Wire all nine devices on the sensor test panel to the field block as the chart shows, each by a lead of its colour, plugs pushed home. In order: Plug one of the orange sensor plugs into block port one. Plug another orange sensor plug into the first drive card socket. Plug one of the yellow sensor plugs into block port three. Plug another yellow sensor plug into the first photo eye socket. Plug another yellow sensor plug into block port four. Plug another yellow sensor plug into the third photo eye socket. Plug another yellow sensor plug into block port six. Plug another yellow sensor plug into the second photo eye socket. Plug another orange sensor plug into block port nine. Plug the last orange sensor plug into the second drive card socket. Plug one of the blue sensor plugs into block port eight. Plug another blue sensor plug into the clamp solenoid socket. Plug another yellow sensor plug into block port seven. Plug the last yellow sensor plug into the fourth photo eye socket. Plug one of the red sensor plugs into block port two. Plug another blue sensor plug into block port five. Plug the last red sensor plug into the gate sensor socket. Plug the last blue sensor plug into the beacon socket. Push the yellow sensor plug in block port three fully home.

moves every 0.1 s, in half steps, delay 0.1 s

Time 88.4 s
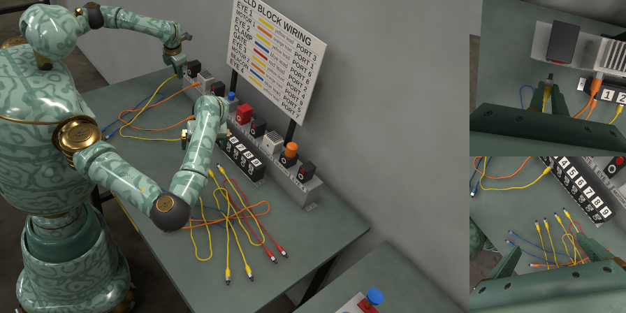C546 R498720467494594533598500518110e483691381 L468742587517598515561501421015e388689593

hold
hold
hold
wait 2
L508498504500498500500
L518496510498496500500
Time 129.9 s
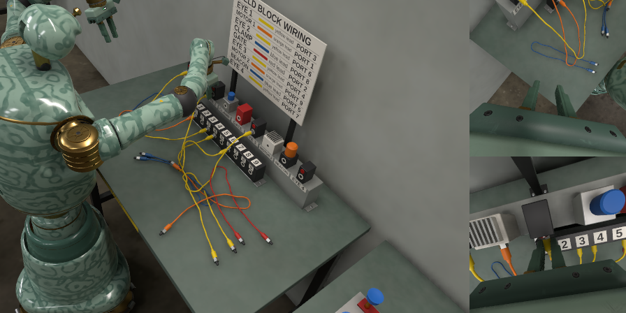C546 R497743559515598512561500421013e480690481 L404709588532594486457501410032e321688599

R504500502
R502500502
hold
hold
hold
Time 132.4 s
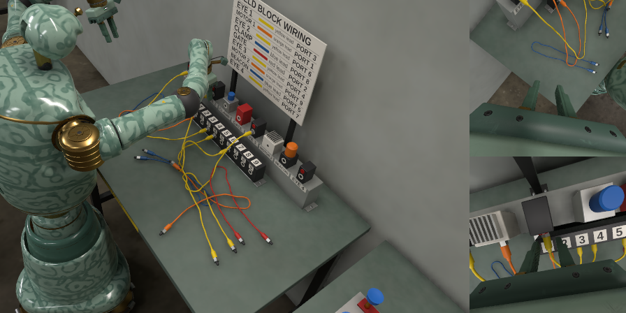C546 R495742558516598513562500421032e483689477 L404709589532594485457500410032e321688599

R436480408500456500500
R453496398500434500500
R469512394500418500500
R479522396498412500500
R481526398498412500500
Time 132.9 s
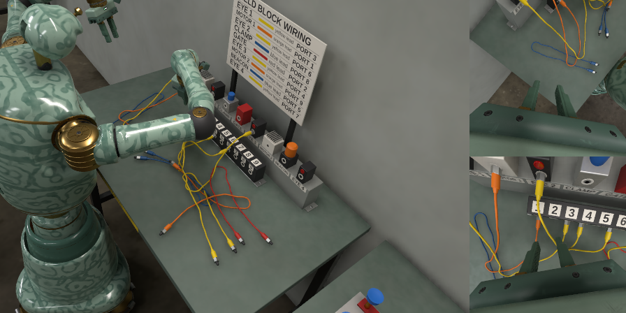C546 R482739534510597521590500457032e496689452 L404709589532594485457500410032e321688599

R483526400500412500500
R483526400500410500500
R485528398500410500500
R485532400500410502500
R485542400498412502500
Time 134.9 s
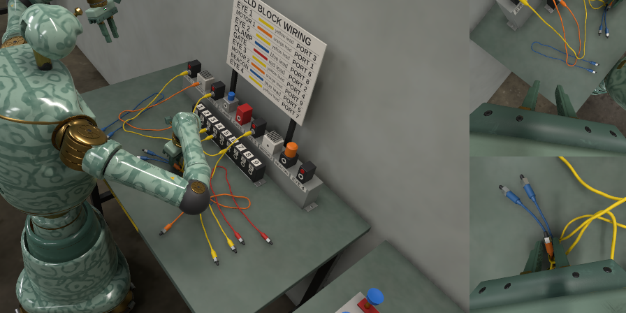C546 R473766490481597515562500579021e495713410 L404709589531594485457500410032e321688599

R500516500
R500510500
R502506498
R508502492
R516502486
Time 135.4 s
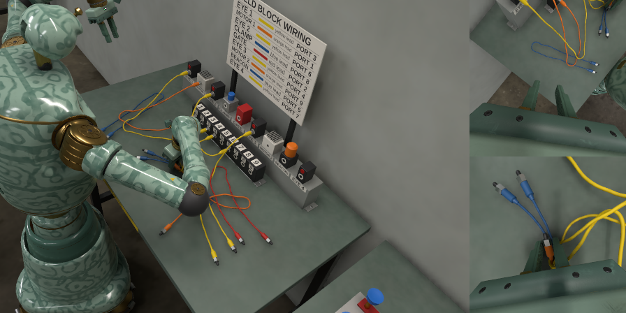C546 R473770490481597515562500578021e494715410 L404709589532594485457500410032e321688599

R512502488
hold
hold
R500500498
hold
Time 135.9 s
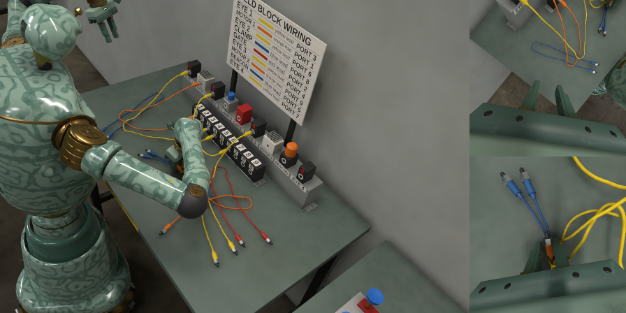C546 R475770489481597515562500578021e494715407 L404709589532594485457500410032e321688599

hold
hold
hold
R504498498502502504500
R508494496506504508500
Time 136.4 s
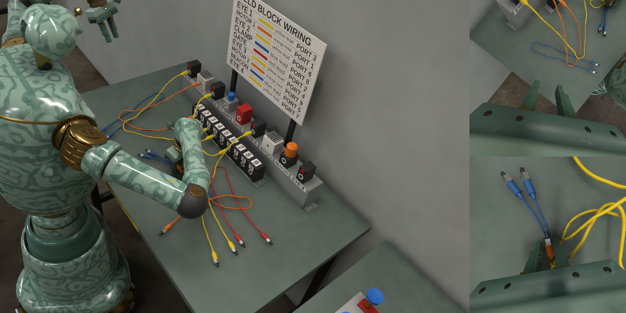C546 R475770489480597516562500578021e494715407 L404709589532594485457500410032e321688599

R510496494510506512500
R510500494512506514500
R506502496510504510500
R502504498
R500502500
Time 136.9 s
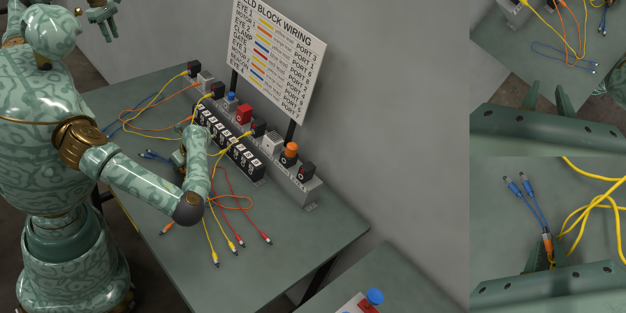C546 R477770487472593524566500575021e492715401 L404709588532594485457500410032e321688599

hold
hold
R500500500500500500479
hold
hold
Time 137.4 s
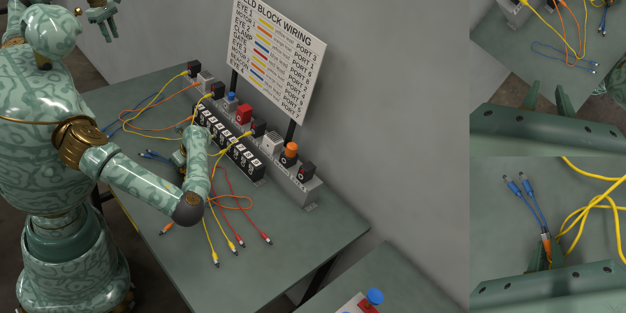C546 R477770488472593524566500575013e492715401 L404709589532594485457500410032e321688599

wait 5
R498502498
hold
hold
hold
R500466498500502500500
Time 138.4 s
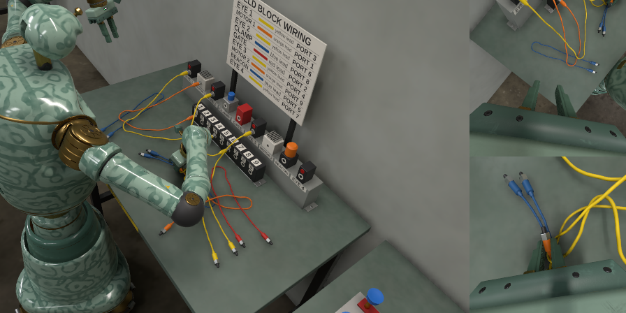C546 R477770488472593524566500575013e491715401 L404709589532594485457500410032e321688599

R506432496498508500500
R528412490496532496500
R552414482494556494500
R568438474492574494500
R576466470490584496500
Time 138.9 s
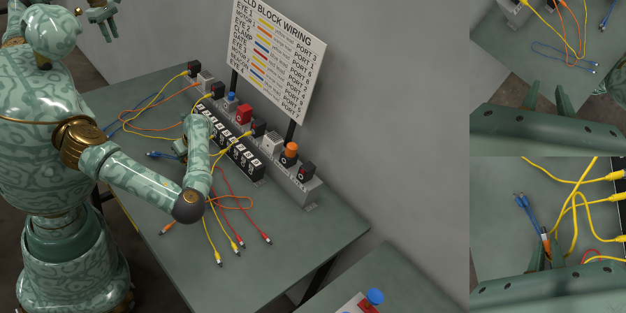C546 R483754485480594527581500558013e492706397 L404709589532594485457500410032e321688599

R580478468488590496500
R580478466486590498500
R576476464486590500500
R576476464486590502500
R580486466488590504500
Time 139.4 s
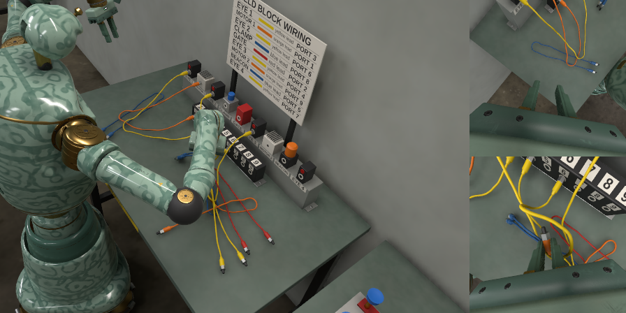C546 R504747477504597523598501481013e490700393 L404709589532594485457500410032e321688599

R582506470488586504500
R580544486492568504500
R572578504494548502500
R552584512496526500500
R530568512
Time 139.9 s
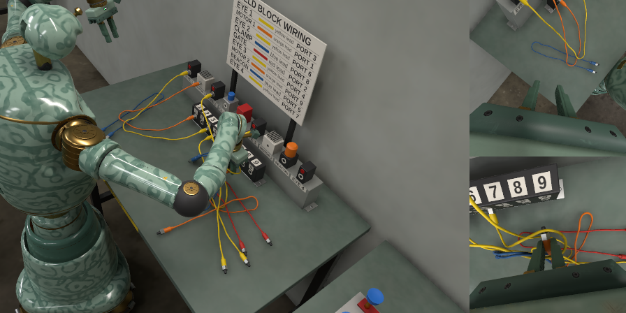C546 R523751472510599509567500426013e494701400 L404709589532594486457500410032e321688599

R514542508502500498500
R506524504502500500500
hold
hold
R498500500
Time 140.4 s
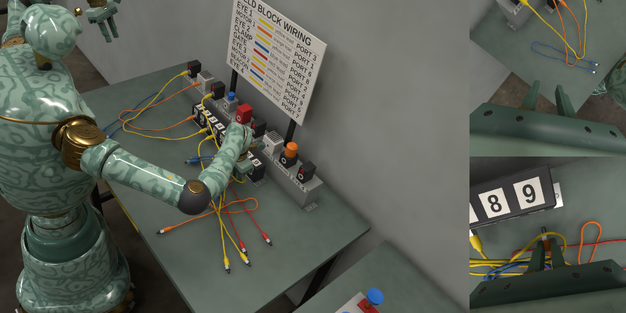C546 R529765475510599507560500420013e495706404 L404709589532594486457500410032e321688599

hold
hold
hold
R512500508500498498500e504494510
R522502518
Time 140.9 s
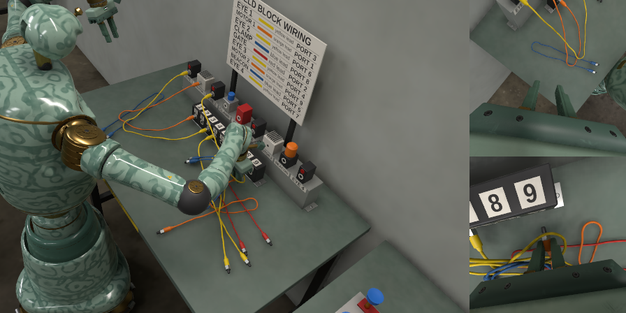C546 R529765475510599507561500420013e495706404 L404709589531594485457500410032e321688599

R522500518500498500500
R518500514
R516498510
R516498512
R512498508
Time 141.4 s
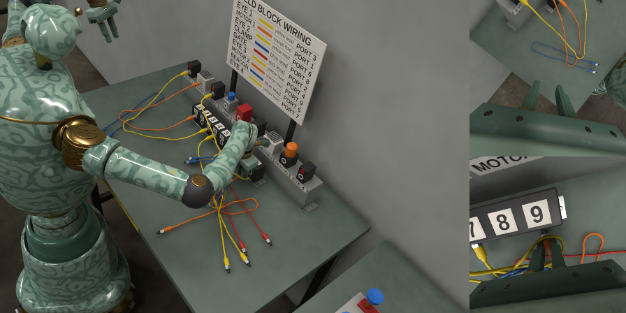C546 R534765479510599507562500421013e496706410 L404709589531594485457500410032e321688599

R506496506502500498500
hold
hold
hold
hold
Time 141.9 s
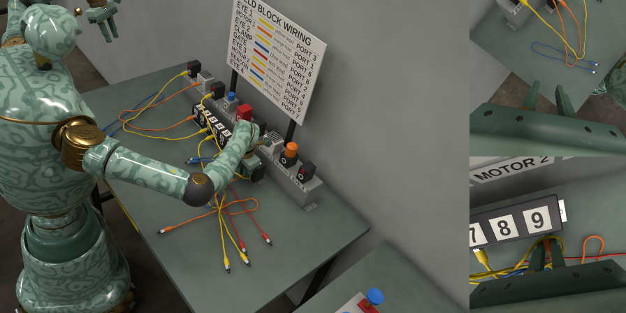C546 R536765480510599507562499421013e497706411 L404709588532594486457500410032e321688599

R512496510498500504500
R520496516496500506500
R520500516504502494500
R512504510512502482500
R508502504510500488500
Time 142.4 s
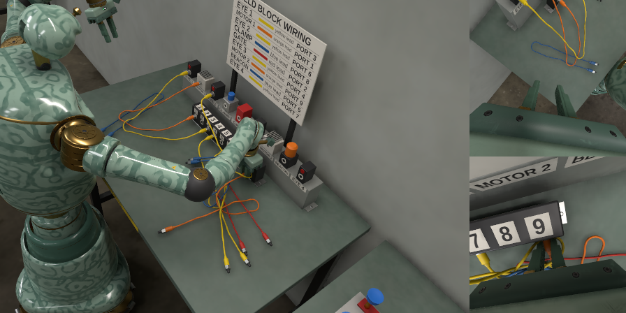C546 R537765481508600505561499421013e497706414 L404709588532594486457501410032e321688599

R504498502500500500500
R502498502498500504500
hold
hold
hold
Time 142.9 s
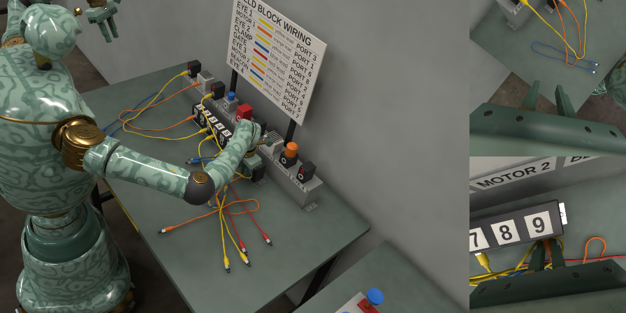C546 R537766481510599507561499421013e497706412 L404709588532594486457500410032e321688599

hold
R502500504500500498510
R502500504500500498507
R502500500
R500498498502500500500
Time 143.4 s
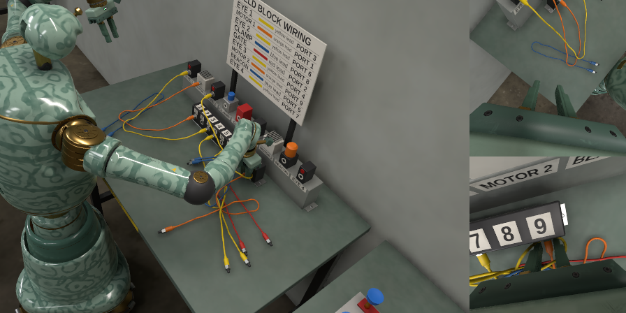C546 R537766481511599507561499421020e497706413 L404709589532594485457500410032e321688599

R496498496
R484498488
R470496478
R456492470
R444488468
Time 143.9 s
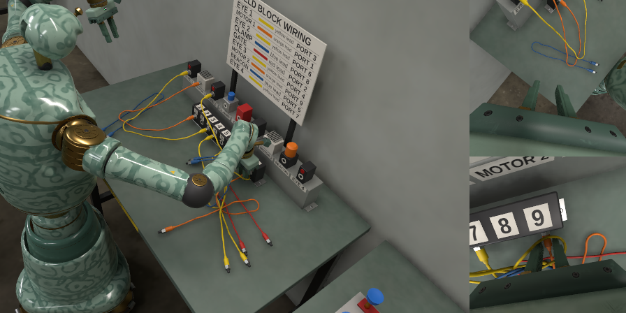C546 R534765479511599508561500421020e496706409 L404709589531594485457500410032e321688599

R434488472
R428490480500502502500
R426496488
R426500496
R424502502
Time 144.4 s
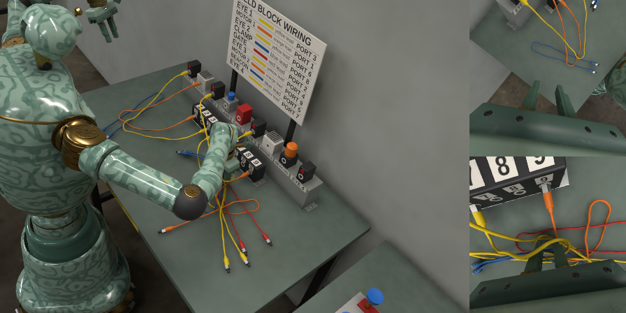C546 R517763473511599508561500420020e492703398 L404709589532594485457500410032e321688599

R424502508
R426502510
R426498512
R428490512502500500500
R436476512504498496500
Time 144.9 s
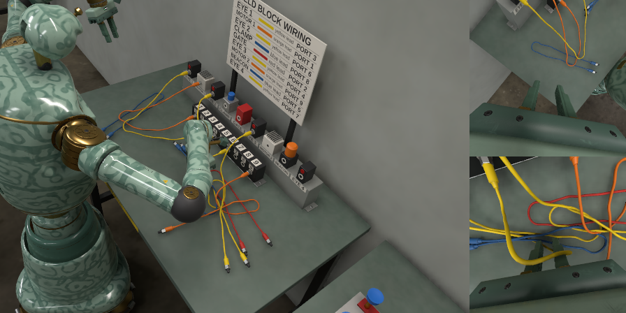C546 R497763474511599508560500420020e492704397 L404709589531594485457500410032e321688599

R452454510506498494500
R470438506506500492500
R484430504506500492500
R492430502506500494500
R496440500504500494500
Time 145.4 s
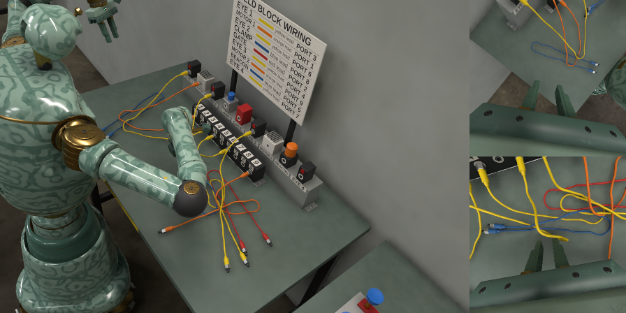C546 R486751476517598513561500421020e493699398 L404709589531594485457500410032e321688599

R498454500502500496500
R500476500
hold
hold
hold
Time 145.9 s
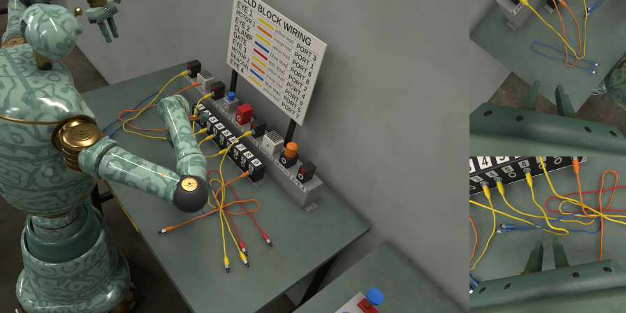C546 R486741476520597515561500421020e493695398 L404709589531594485457500410032e321688599

R504502490500476500512
R508504478500450500500
R508508462502430500500
R504508452500418500500
R496508446500412500500
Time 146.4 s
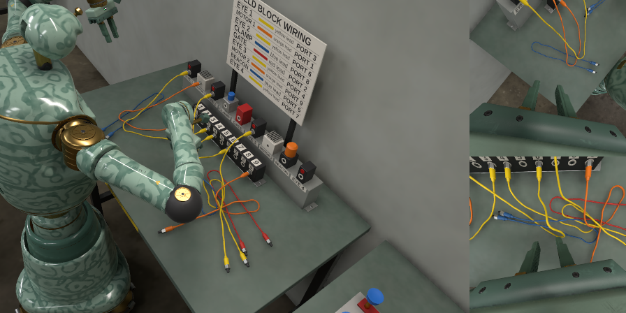C546 R487742472514597521583500444032e488696388 L404709589532594485457500410032e321688599

R486508442500410500500
R478510438500408498500
R476510438500408498500
R476510440498410500500
R478508442498410500500
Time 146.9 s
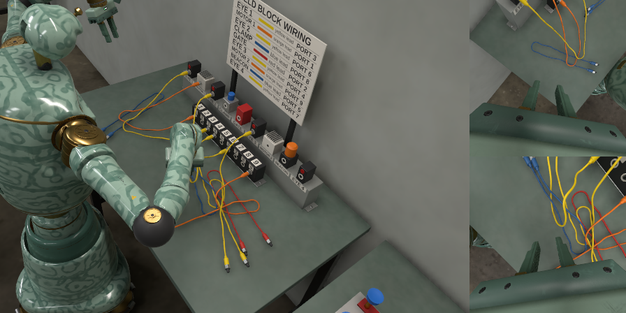C546 R484745457495597525597499523032e474694371 L404709588532594485457500410032e321688599

R482508444498410500500
R484510444498410500500
R486510444498410500500e486502486
R488510444500410500500e486504490
R488508444500410500500e486502490
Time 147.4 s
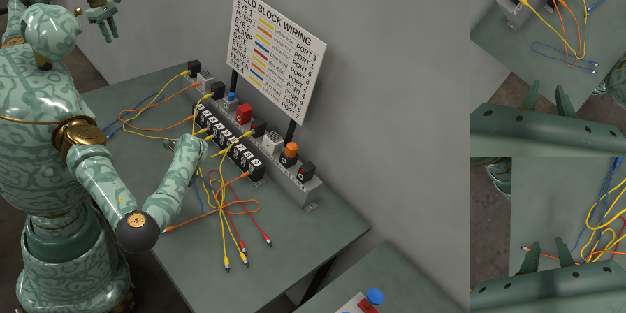C546 R479747441479597512548500588032e467692366 L404709588532594485457500410032e321688599

R488510444498410498500
R490520444498410498500
R490534448498416500500
R492554462500440500500
R496564480500466500500
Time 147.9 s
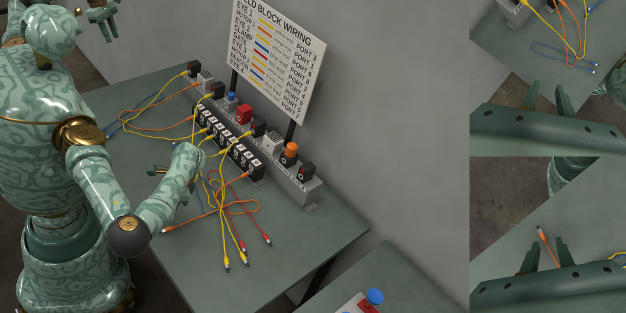C546 R476752427477597493469500595032e463691363 L404709588532594485457500410032e321688599

R500544492
R500514498
hold
hold
hold
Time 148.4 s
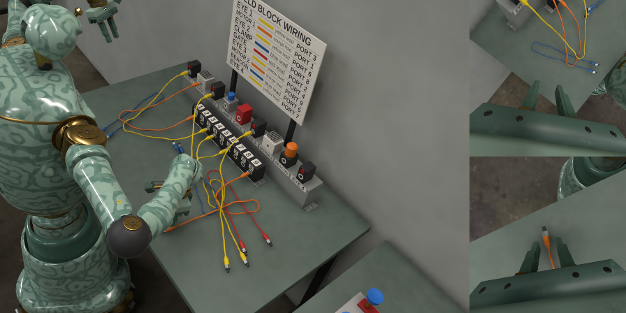C546 R476761424478597489455500589032e463692363 L404709588532594485457500410032e321688599

hold
hold
R502516498
R504532494
R504540494500498500500
R502538496
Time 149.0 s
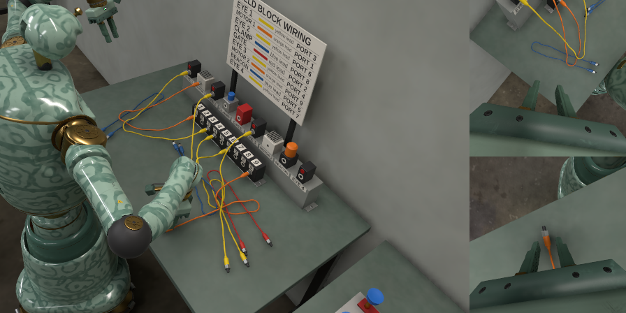C546 R476765423478597489455500589032e463692363 L404709589532594485457500410032e321688599

R500530498
R500522500
R500516500
R500510500
hold
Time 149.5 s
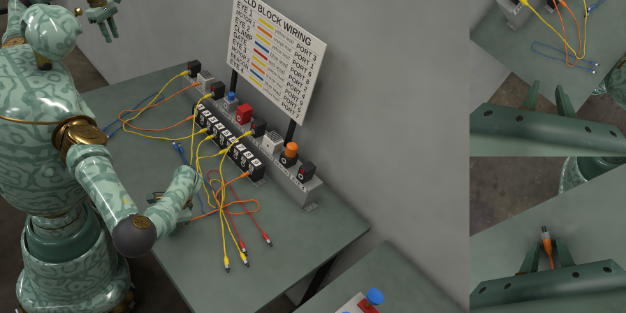C546 R477773423478597489454500589032e466693365 L404709588532594486457500410032e321688599

hold
hold
R500504500500502500468
hold
R500504498
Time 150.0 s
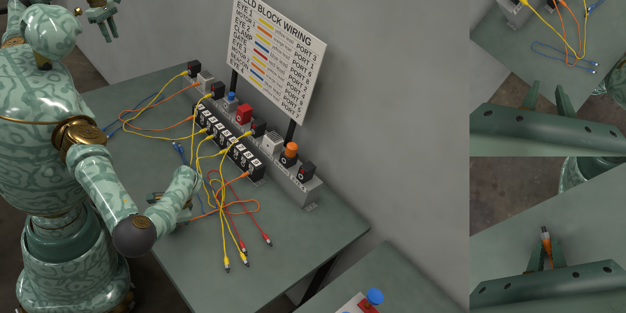C546 R477773423479597489455500589013e466693365 L404709589532594485457500410032e321688599

hold
R504486498
R510454498498500500500
R516418504498506500500
R518392510500516500500e490496494
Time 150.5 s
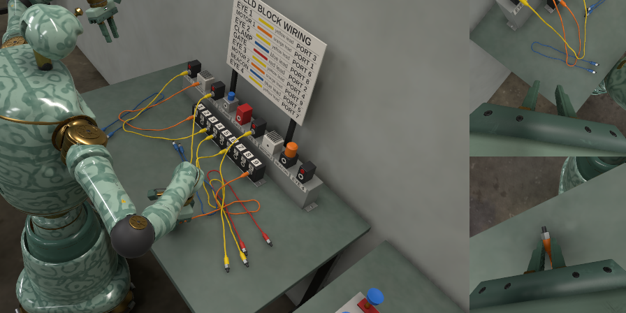C546 R478766423479597489455500589013e465693364 L405709588531594486457500410032e321688599

R526398524500536500500
R534426542500562500500
R540458552500580502500
R546478558500588500500
R548488558500590498500
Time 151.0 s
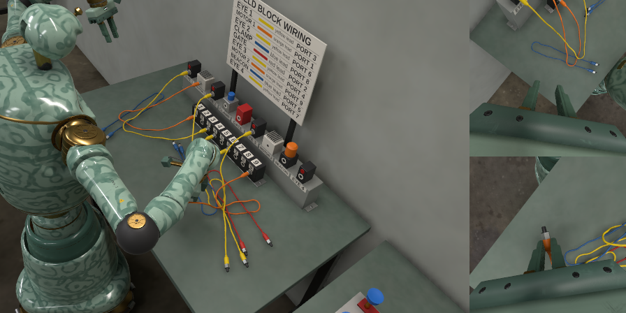C546 R487747433476597500504501600013e467692366 L404709589531594485457500410032e321688599

R552490556500588498500
R554488556502588498500
R554490556502588498500
R556490556500590498500
R556490556500588498500
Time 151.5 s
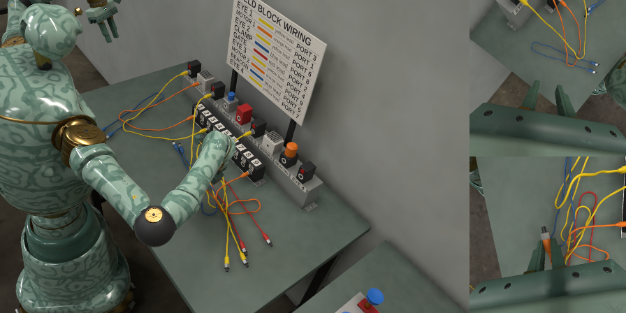C546 R501744448484597517576501565013e475694373 L404709588532594486457500410032e321688599

R558490556500588496500
R556490556500588498500e534500538
R556490554500588498500e534496542
R558488554500590496500e536500550
R558490556500588498500
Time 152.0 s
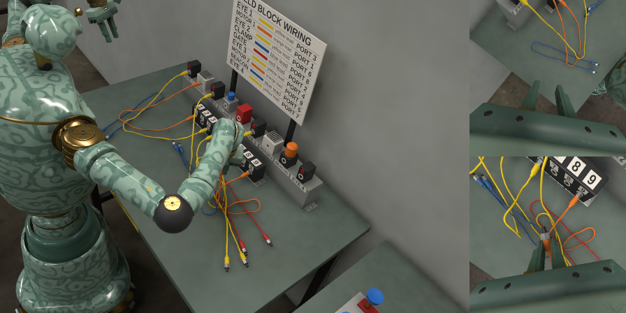C546 R516742463502598522599501488013e485695383 L404709589531594486457500410032e321688599

R560490558500588498500
R568494564500582498500
R582500572500570498500
R586508570500550498500
R576512560500526496500
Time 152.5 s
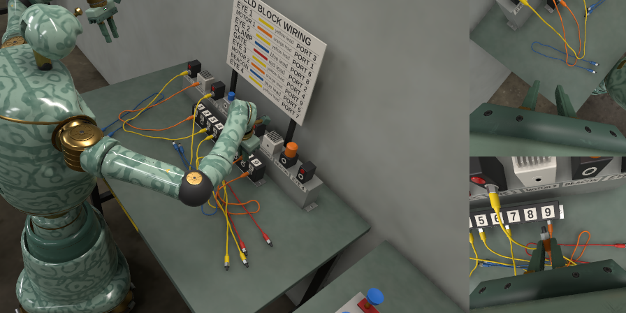C546 R534741481515598514566501425013e495695403 L404709589531594486457500410032e321688599

R552510538500510496500
R524504516
hold
hold
hold
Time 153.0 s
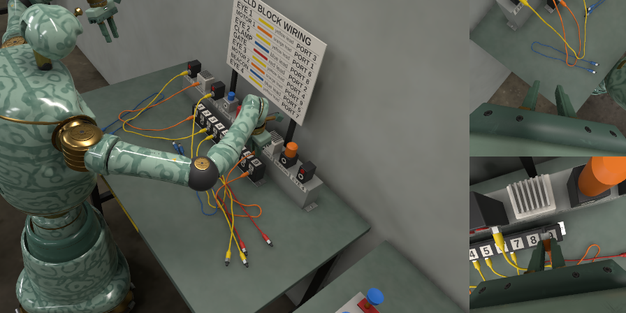C546 R544743488518598513560500420013e499696417 L404709588532594486457500410032e321688599

hold
R506496508500496500500
R514492516
R516494516500498500500
R514496512
R516498510
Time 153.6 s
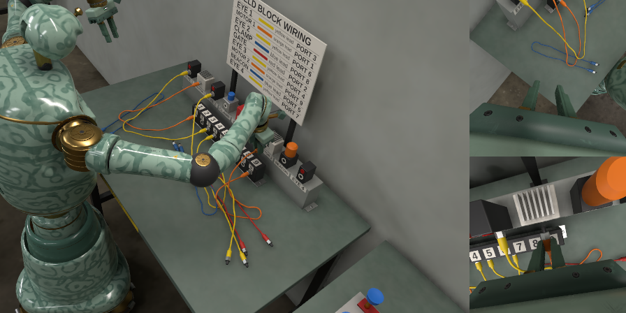C546 R546742490517598513562500421013e499696421 L404709589531594485457500410032e321688599

R516498512
R512498510
hold
hold
hold
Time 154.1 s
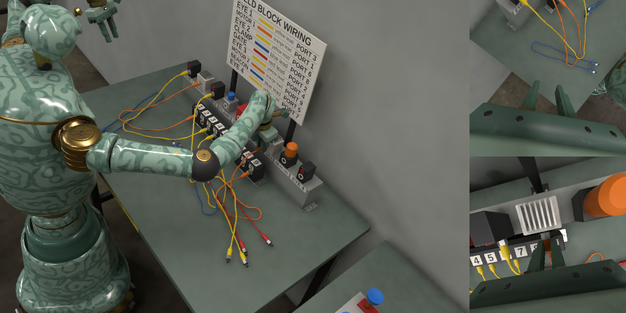C546 R548742492516598513562500421013e500696425 L404709588532594486457500410032e321688599

hold
R512498510
R518498514
R516498514
hold
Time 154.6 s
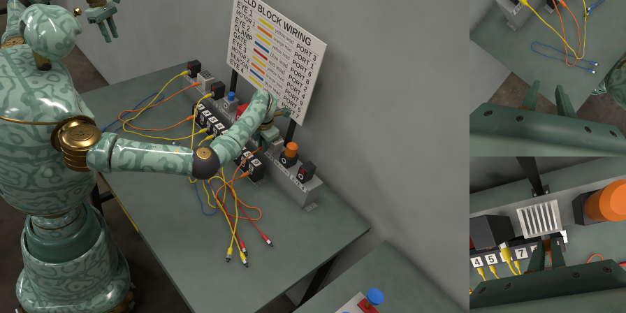C546 R549742493516598512562500422013e500696427 L404709588532594486457501410032e321688599

R506498506
R502498502
R502498502
hold
hold
R502498504502500498519
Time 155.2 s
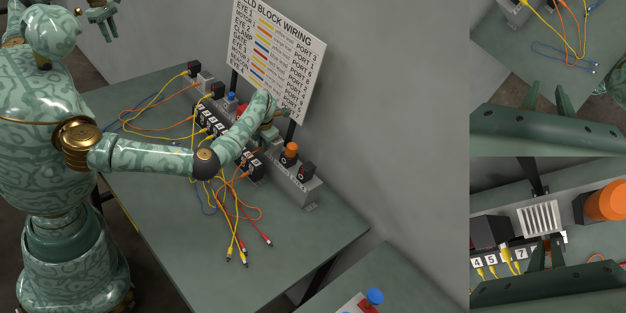C546 R549742493517598513562500421013e500696426 L404709588532594486457500410032e321688599

hold
hold
hold
R486492490
R464482476
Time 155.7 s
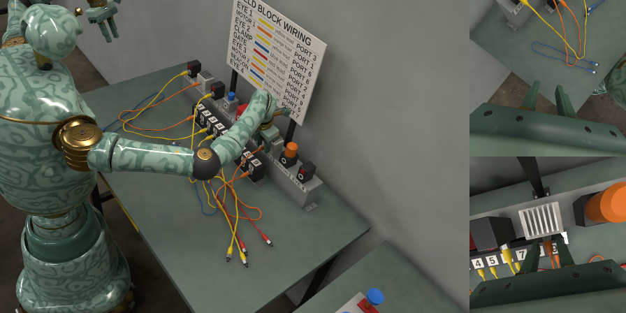C546 R550742494518598514562500421032e500696426 L404709589532594485457500410032e321688599

R436474468500492500500
R410474472500478500500
R390484491500464500500
R386502519500448502500e494498474
R386518541500438502500
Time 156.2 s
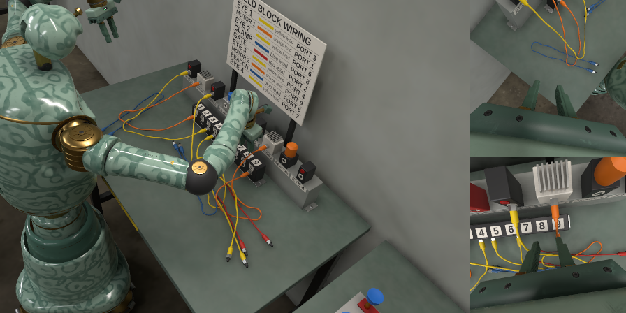C546 R531737488517597517573499431032e498695411 L404709588532594485457500410032e321688599

R388524551500434500500
R390526553500432500500
R392528555500432502500
R390528555500432502500
R392528555500432500500
